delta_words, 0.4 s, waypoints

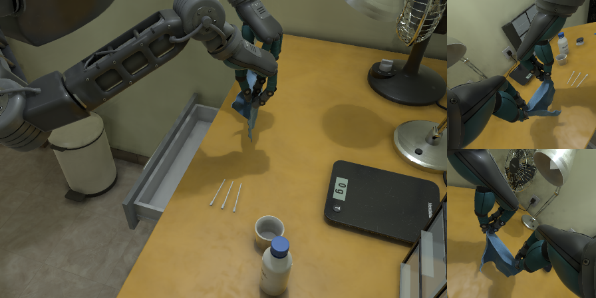R 59 492 642, -1 100 4, 99 0 14, 0, tips 15 39 125, 21 52 126, 3 52 125, -12 47 122. L 74 491 747, -2 100 -3, -77 0 64, 0, tips 15 -39 126, 22 -52 126, 4 -51 125, -12 -47 121. Base. Camera 1561, 0 71 70, 100 0 0

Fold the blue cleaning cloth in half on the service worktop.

R left 1 down 7 near 7 tipnear 1 ccw 8t501515495i499492497m500497498r500501500 L left 13 down 7 near 4 tipaway 1 cw 10 tipright 1t501485495i498511497m500503498r500500500
